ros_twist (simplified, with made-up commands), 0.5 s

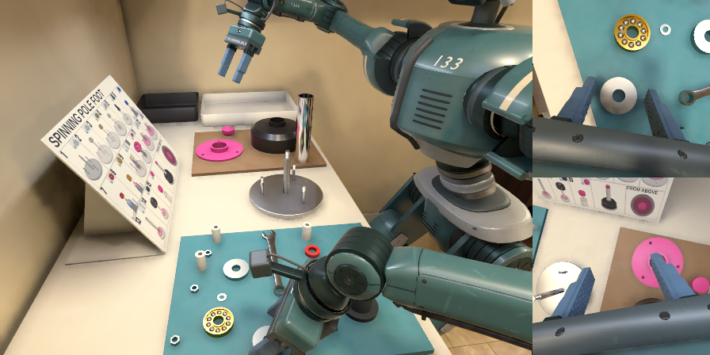R 476 -300 266, 46 21 -86, 42 -91 0, 71. L 468 294 39, 44 -26 -86, -51 -86 0, 61. Base. Camera 517 580 477, -14 -85 -52, -99 16 0

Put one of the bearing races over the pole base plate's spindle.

right_twist: {linear: {x: 0.000, y: 0.000, z: 0.000}, angular: {x: 0.00, y: 0.00, z: 0.00}}
right_gripper: {position: 0.071}
left_twist: {linear: {x: -0.001, y: 0.001, z: -0.018}, angular: {x: 0.00, y: 0.00, z: -0.01}}
left_gripper: {position: 0.061}
cmd_vel: {linear: {x: 0.000, y: 0.000}, angular: {z: 0.000}}
